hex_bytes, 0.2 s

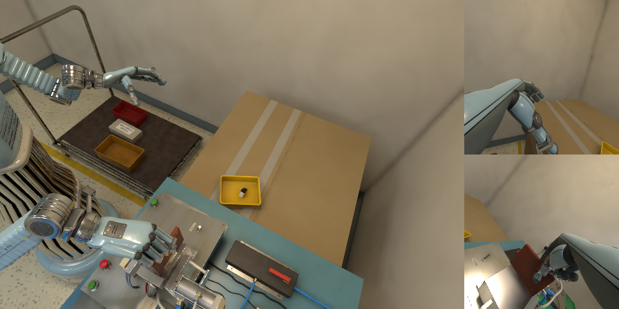R -127 678 212, 23 97 -12, 97 -24 -8, 6, tips 17 67 126, 16 110 128, 7 69 81, -10 63 73, -20 60 62. L -254 682 788, 66 65 -37, -58 13 -80, 108, tips 16 -23 126, 25 -155 127, 7 -155 127, -11 -156 122, -28 -156 103. Camera 1820, 6 80 60, 100 -8 0

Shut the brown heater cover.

84A73A8277727BD7FCF28800800800800800800800800800800800800800800800800800800800800800000800800800800800800800800800800800800800800800
